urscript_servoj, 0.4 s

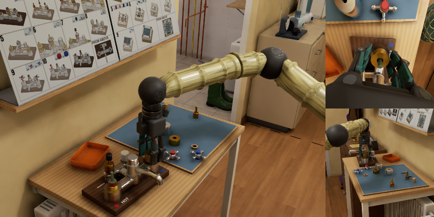R joints 117 36 69 87 112 86 -5, 827 -174 88, 0 0 -100, -78 62 0, 50. Torso joints 460. Base. Camera 577 797 781, 19 -87 -46, -97 -23 3
servoj([2.0362, 0.6237, 1.1994, 1.5146, 1.9463, 1.5095, -0.0891])
rq_move(140)
set_torso([0.460])
set_base([0.000, 0.000, 0.0000])

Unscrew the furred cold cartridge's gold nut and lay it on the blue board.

servoj([2.0883, 0.6038, 1.1161, 1.5135, 1.9984, 1.4645, 0.7333])
set_base([0.000, 0.000, -0.0005])
